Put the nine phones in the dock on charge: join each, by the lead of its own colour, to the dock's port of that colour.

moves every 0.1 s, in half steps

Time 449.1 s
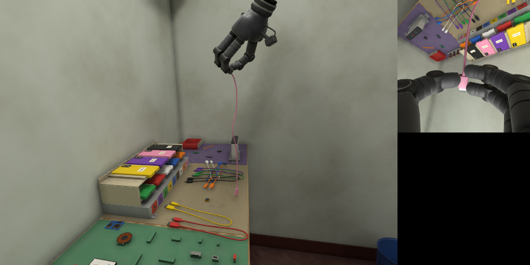C513 R523487417456575549426500432006t500484658i515510660m485515661e618344419

R500510526495448496500e586534637
R502510527495450496500i500497499m500489494e590544637
R502510527495452496500e594554634
R507512531496452494500e596566633
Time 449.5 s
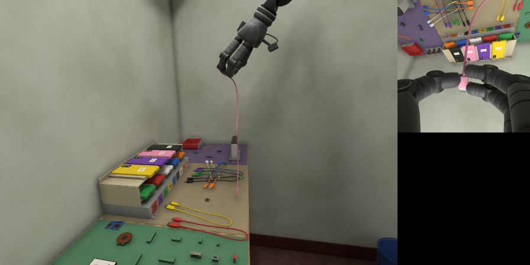C513 R523491423444578528456501410006t500484658i515510660m485515661e636352445

R511518535496450494500e601576628
R514522538496450494500e598578614
R515524541496452494500e590580600
R518528546498448495500e589582589
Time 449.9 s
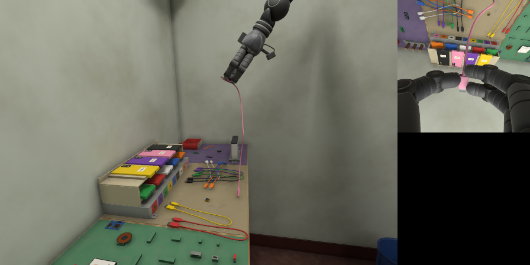C513 R527496433442582505491500400006t500484658i515510661m485515661e656367468

R523534555499442493500e585588583
R527540565499438491500e574596576
R527552572502440490500e555616577
R522566576504444491500e535630573
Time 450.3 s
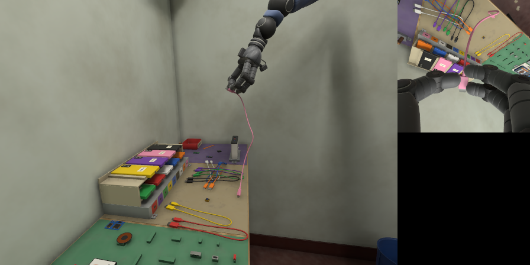C513 R533507447451585481536500407006t500484658i515510661m485515661e672387485

R514578577504458491500e503602549
R505586571504474491500e477558523
R496590561506490492500e459536511
R491594557508504492500e451536508
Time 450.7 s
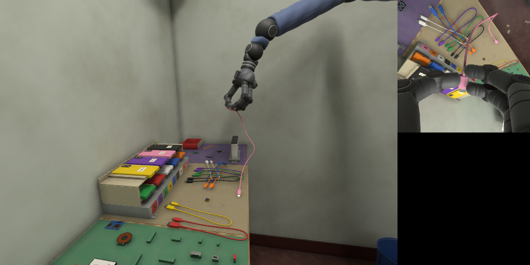C513 R534528463461589476551499414006t500484658i515510661m485515661e669403491

R485598552508514490500e440534503
R473598545508520490500e426538500
R458596533506526490500e409544495
R446596521506532490500e395546487
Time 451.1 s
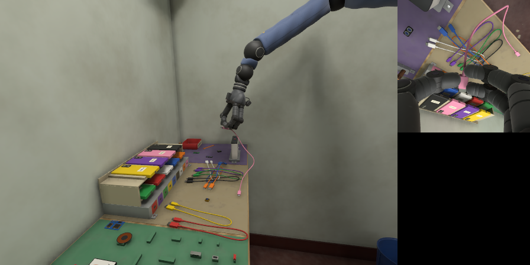C513 R527551473466593485536499407006t500484658i515510661m485515661e653411491

R437594511507536488500e386548478
R433592505507540488500e380556472
R429590503507542488500e380560465
R429590503505540487500e381568459
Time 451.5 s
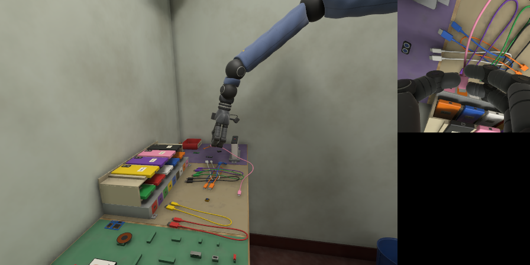C513 R512572476474596497508499400006t500484658i515510661m485515661e627422486

R432582502506536490500e396588463
R436572502508532490500e420612473
R438562503511528489500e426616469
R439552501513522490500e418600453
